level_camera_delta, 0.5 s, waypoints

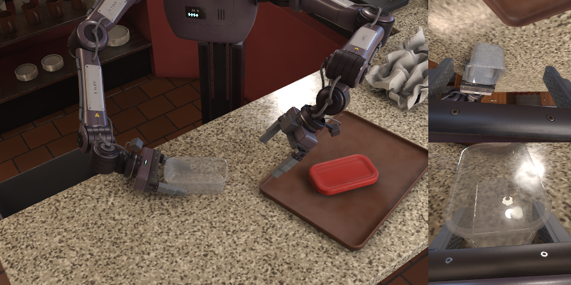R -104 1001 908, 94 34 -6, -6 0 -100, 78. L 118 915 905, -66 75 -11, 16 0 -99, 110. Camera 1023, -2 69 72, 100 2 0

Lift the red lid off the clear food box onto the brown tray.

R500500500500500500490 L317500505500522500500
